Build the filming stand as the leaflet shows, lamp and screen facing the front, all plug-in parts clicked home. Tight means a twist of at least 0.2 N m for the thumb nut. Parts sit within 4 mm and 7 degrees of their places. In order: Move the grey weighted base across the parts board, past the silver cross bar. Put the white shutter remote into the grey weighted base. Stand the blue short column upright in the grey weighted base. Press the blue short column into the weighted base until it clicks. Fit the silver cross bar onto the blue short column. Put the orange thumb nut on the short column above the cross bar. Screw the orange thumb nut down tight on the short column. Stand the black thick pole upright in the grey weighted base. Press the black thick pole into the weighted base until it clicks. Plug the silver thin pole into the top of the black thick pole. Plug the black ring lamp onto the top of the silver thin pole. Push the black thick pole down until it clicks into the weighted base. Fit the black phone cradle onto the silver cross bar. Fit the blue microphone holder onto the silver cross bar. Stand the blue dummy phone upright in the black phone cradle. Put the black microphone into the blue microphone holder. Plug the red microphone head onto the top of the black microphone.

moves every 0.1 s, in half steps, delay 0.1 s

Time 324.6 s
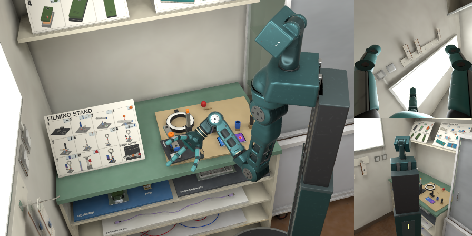C539 R476791535442506419548422460148t500416653i573542653m427542652e556804529

B500500583
B500500578
B500500573
B500500568
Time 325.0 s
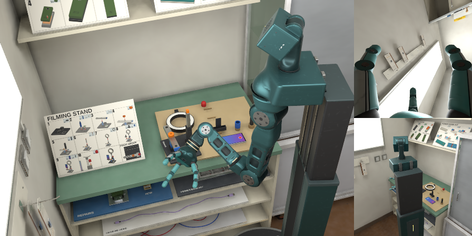C539 R475791509463506407556422472148t500416653i573542653m427542652e554804523

R501500502 B500500560
B500500553
B500500544
B500500535
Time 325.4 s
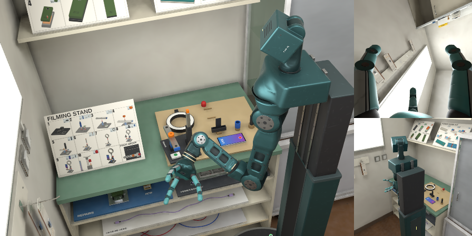C539 R478791491480506402560422483148t500416653i573542653m427542652e553804518

B500500525
R498498502 B500500515
B502500506
B510500501
